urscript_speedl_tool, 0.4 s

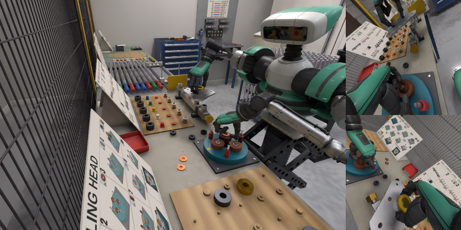R 134 324 846, 0 100 -1, -71 -1 -71, 39, tips 15 20 124, 23 73 125, 6 74 125, -10 43 55, -22 42 51. L 220 433 613, 0 100 0, 75 0 -66, 21, tips 17 -22 106, 17 -72 107, 6 -44 74, -10 -40 66, -22 -39 59. Base. Camera 480, 1 48 88, 100 -1 0

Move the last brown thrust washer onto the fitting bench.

speedl(in_tool([0.000, 0.000, 0.000, 0.00, 0.00, 0.00]), a=5) # right
rq_move(191) # right
set_thumb([0.000, 0.000, 0.000]) # right
set_index([-0.002, -0.002, 0.000]) # right
set_middle([0.002, 0.002, 0.001]) # right
set_ring([0.000, 0.000, 0.000]) # right
set_little([0.000, 0.000, 0.000]) # right
speedl(in_tool([0.002, 0.000, 0.001, 0.01, 0.00, 0.00]), a=5) # left
rq_move(219) # left
set_thumb([0.001, -0.016, -0.001]) # left
set_index([0.001, 0.007, -0.004]) # left
set_middle([0.000, 0.000, 0.000]) # left
set_ring([0.000, 0.000, 0.000]) # left
set_little([0.000, 0.000, 0.000]) # left
set_base([0.000, 0.000, 0.000])
